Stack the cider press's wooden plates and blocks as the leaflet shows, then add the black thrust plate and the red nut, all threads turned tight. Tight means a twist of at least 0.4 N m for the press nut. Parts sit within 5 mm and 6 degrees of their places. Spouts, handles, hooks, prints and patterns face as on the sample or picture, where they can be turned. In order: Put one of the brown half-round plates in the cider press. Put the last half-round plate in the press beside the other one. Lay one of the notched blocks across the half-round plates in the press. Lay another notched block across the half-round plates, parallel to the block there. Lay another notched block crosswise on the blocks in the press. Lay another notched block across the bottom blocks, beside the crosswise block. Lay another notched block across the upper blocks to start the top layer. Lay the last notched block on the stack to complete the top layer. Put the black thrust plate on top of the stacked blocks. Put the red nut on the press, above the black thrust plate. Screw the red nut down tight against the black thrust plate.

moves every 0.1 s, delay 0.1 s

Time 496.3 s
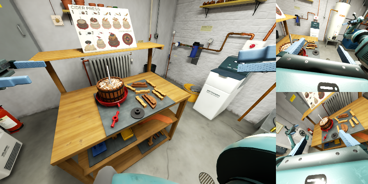C536 R555518301433532567573540555110e622568274 L424529318592507538538503408110e381579246 E484536

hold
R500498500 L500498500
R500492500e500492500 L500491500e500492500
R500483500e500483500 L500483500e500483500
R500476500e501476500 L500476500e500477500
R500474500e502473500 L500474500e499476501
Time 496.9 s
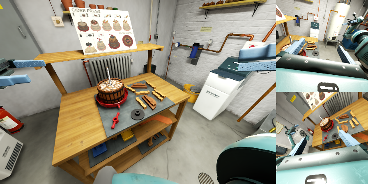C536 R555517301433532567573540555110e623567274 L424528318592507538538503408110e381578246 E484536

R500476500e501476500 L500476500e499477501
R500479500e500479500 L500479500e500479500
R500480500e499481500 L500480500e500480500
R500480500e500480500 L500480500e500480500
R500480500e500480500 L500480500e500480500
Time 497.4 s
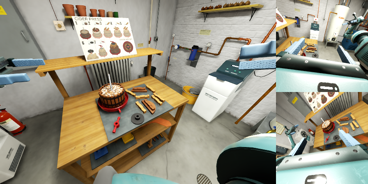C536 R555516301433532567573540555110e623566274 L424527318592507538538503408110e381578246 E484536

R500483500e498484500 L500484500e501482498
R500490500e497491500 L500490500e501487497
R500497500
hold
hold
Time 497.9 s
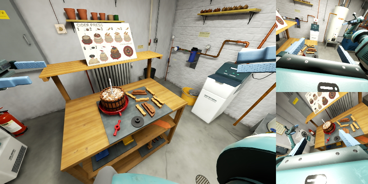C536 R555518301433532567574540555110e622568274 L424529318592507538538503408110e381579246 E484536

hold
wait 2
B501497500
B503494500
B504491501
B505489501
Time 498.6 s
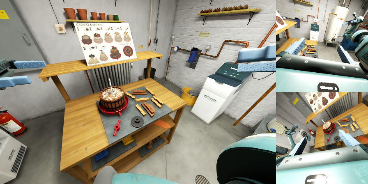C536 R555518301433532567574540555110e623568275 L424529318592507538538503408110e381579246 E484536

B507486501
B508482501
B509479502
B510477502
B512475502
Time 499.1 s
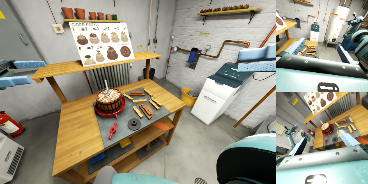C536 R555518301433532567574540555110e623568275 L424529318592507538538503408110e382579246 E484536

B513473502
B514471503
B515468503
B515466503
B516465503
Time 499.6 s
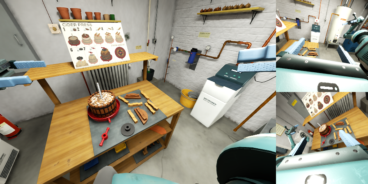C536 R555518301433532567574540555110e623568274 L424529318592507538538503408110e381579246 E484536

B517464503
B518462503
B518461503
B518460503
B518460503
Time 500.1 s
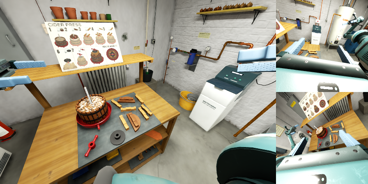C536 R555518301433532567573540555110e624568275 L424529318592507538538503408110e383579247 E484536

B519459504
B519459504
B519459503
B518460503
B518460503
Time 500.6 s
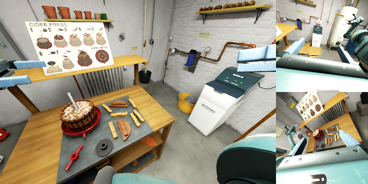C536 R555518301433532567573540555110e624568276 L424529318592507538538503408110e383579247 E484536

B518461503
B518461503
B518463503
B517464503
B516465503
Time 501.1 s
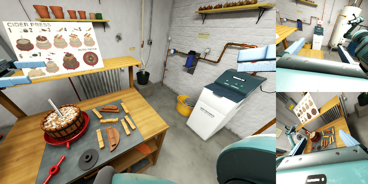C536 R555518301433532567573540555110e624568276 L424529318592507538538503408110e382578247 E484536

B515467503
B514469503
B513471502
B512473502
B511476502
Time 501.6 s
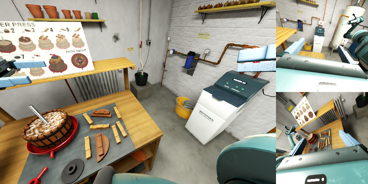C536 R555518301433532567573540555110e622568274 L424529318592507538538503408110e381578246 E484536

B510479502
B509481502
B508483501
B506486501
B505489501
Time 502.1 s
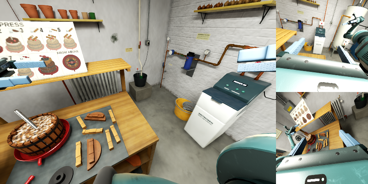C536 R555518301433532567573540555110e622568274 L424529318592507538538503408110e381578245 E484536

B504492501
hold
B501499500
hold
hold
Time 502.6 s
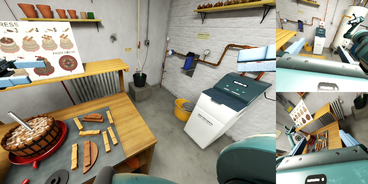C536 R555518301433532567573540555110e622568274 L424529318592507538538503408110e381578246 E484536

hold
hold
hold
E503500
E520502
E550505
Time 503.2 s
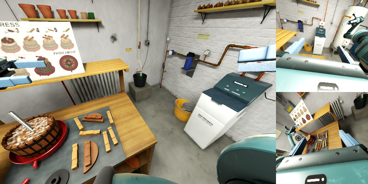C536 R557518300434532568574540553110e623568272 L425529320593507536536503407110e381578248 E485536

E585508
E613510
E629512
E628512
E610510
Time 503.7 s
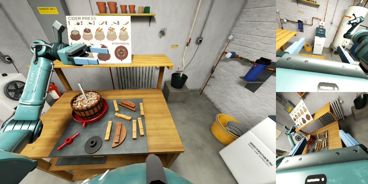C539 R586517261479532592591540507110e628567202 L484528346598507483482503402110e409577307 E516539

E578507
hold
hold
hold
hold
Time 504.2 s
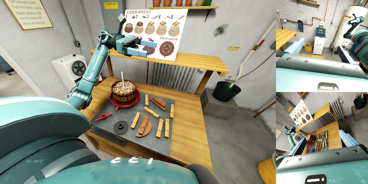C541 R591516237505532595590540482110e616566169 L516527346590507457457503410110e433577329 E532540

hold
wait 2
L500509497499500502460
L500519494499499504460
L499527492497498509460
L499530492495497514460
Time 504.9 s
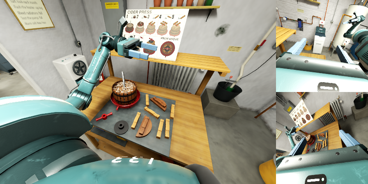C541 R591516236505532595590540482110e616566168 L516534344590512458458498409088e430579327 E532540

L499530492494496517460
L499530493494495518460
L499529493495494518465
L499529493495493518500
L499529494495492517500
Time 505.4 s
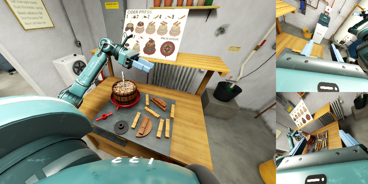C541 R591516236505532595590540482110e616566168 L515548340587534463469479407047e420575324 E532540

L498529495495492517500
L498529495495492517500
L498528494496491516500
L499528494496489516500
L498528494496489516500
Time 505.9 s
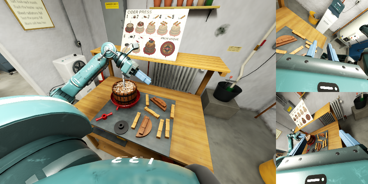C541 R591516236505532595590540482110e616566168 L514563337578556473492465407035e414571323 E532540

L498528494497489515500
L498528494497488514500
L498528494498487514500
L497527494498487514500
L497527493499486514500
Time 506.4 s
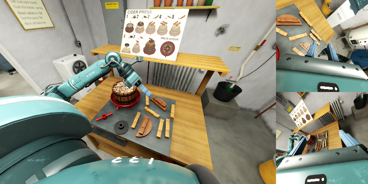C541 R591516236505532595590540482110e616566168 L513578334565575485523462410035e412568323 E532540

L497527493499486514500
L497526493499486513500
L497526493500485512500
L497527492501484511500
L497526492501484511500
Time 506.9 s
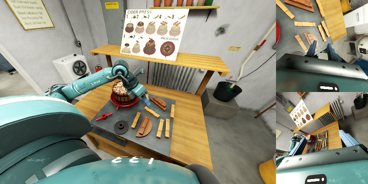C541 R591516236505532595590540482110e616566168 L512592330548588500553471421035e416571324 E532540

L497526492502484511500
L497526493503484511500
L496526493503484510500
L496526493503483509500
L496526494504483509500
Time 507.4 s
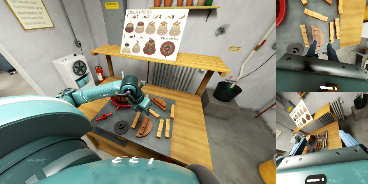C541 R591516236505532595590540482110e616566168 L510606327528595515578486439035e424578325 E532540

L496528495505484508500
L497530496504488506500
L498529497503492504500
L499521498502496502500
L500510500
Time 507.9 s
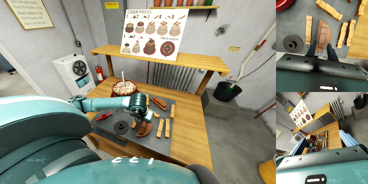C541 R591516236505532595590540482110e616566168 L508620324513596526591500458035e429585322 E532540

L500503500500500500500
hold
hold
L500500500
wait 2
L502509500
L503519499500499501500
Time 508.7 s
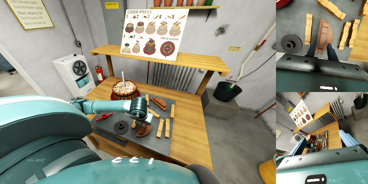C541 R591516236505532595590540482110e616566168 L509623324512596527591500458035e429586322 E532540

L503526499
L502527499
L500524500
L500518500
L500509500
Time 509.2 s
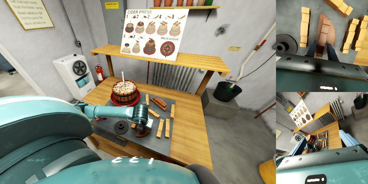C541 R591516236505532595590540482110e616566168 L509635324511596527591501459035e429589319 E532540

hold
hold
L500500500500500500465
hold
hold
hold
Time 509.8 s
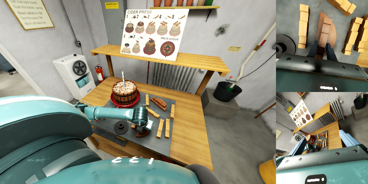C541 R591516236505532595590540482110e616566168 L510636324511596527591501459023e429590318 E532540

hold
hold
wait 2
L500491500
L499482501
L496476507500502500500
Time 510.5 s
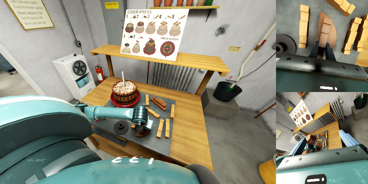C541 R591516236505532595590540482110e616566168 L509632324511596526591501459022e429589319 E532540

L492476513499505501500
L488476519498511502500
L486477522498516502500
L485478522498519502500
L484478522498520502500
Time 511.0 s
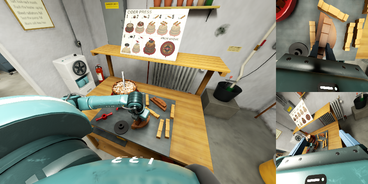C541 R591516236505532595590540482110e616566168 L503621333514597521580502440022e421578323 E532540

L484478521498519502500
L484478521499519501500
L483478520499520501500
L483478520499520501500
L483479519498519500500
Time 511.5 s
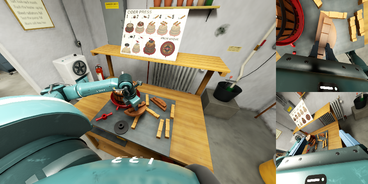C541 R591516236505532595590540482110e616566168 L494608345518598511551501414022e412565324 E532540

L483479519498519500500
L482478520499520500500
L482479520500520500500
L480481521500520499500
L480483521499520498500
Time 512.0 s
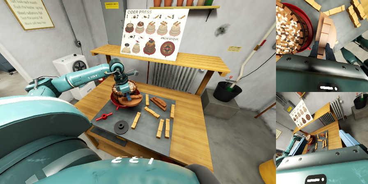C541 R591516236505532595590540482110e616566168 L485599355521598503521498402022e406558323 E532540

L480485523499520498500
L481486524500520498500
L481490526500520498500
L482494526500519497500
L483498528500519497500
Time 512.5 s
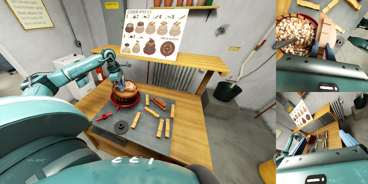C541 R591516236505532595590540482110e616566168 L475593368525597493485497401022e406555323 E532540

L483501529501519497500
L485504530501515497500
L487507528501510498500
L491506519
L496504509
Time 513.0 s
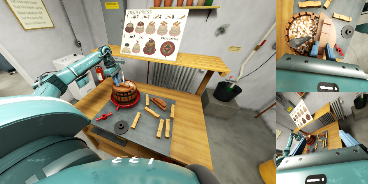C541 R591516236505532595590540482110e616566168 L468595382527595488463498407022e412557327 E532540

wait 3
L500500500
hold
hold
L501503502500501500500
L501506505
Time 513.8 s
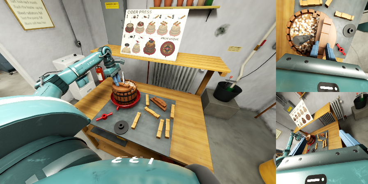C541 R591516236505532595590540482110e616566168 L468596383527596488463499407022e413558328 E532540

L501507507501501499500
L501507506
L501509504
L501510502
L500509501
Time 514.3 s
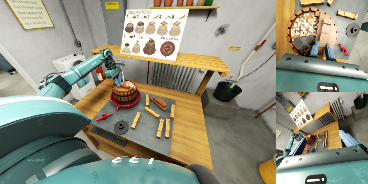C541 R591516236505532595590540482110e616566168 L469601385527596488462500407022e415559328 E532540

L500507500
L500504500
hold
L500501500
hold
L500502500500500500510
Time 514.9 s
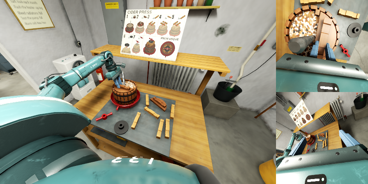C541 R591516236505532595590540482110e616566168 L469602385527595489462500407022e415560328 E532540

L500502500500500500506
L500501500
hold
hold
hold
L500490500
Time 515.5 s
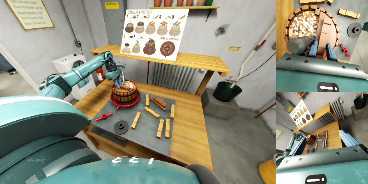C541 R591516236505532595590540482110e616566168 L469603385527595489462500407028e415560328 E532540

L500481499
L502477497500499500500
L506479495500498501500
L512484490499493502500
L518488486499487504500
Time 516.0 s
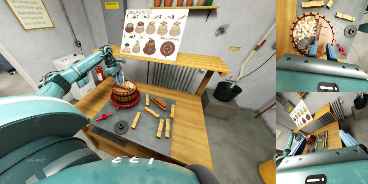C541 R591516236505532595590540482110e616566168 L472592382526596490469499405028e415557329 E532540

L519493485498483505500
L519496488498482505500
L519498491498481505500
L519499493499481505500
L520501494499480504500
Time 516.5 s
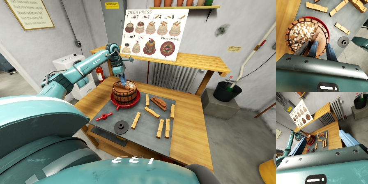C541 R591516236505532595590540482110e616566168 L481591377520598495499495400028e418558330 E532540

L520503494500480504500
L519504496500481504500
L519505497500481504500
L520506499500481504500
L520507500501481503500
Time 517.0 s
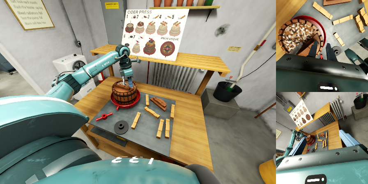C541 R591516236505532595590540482110e616566168 L491593375513599501534496406028e425560333 E532540

L519508501501480503500
L518509501501480503506
L519509501501481503500
L519510501502481502500
L518510502502481502500
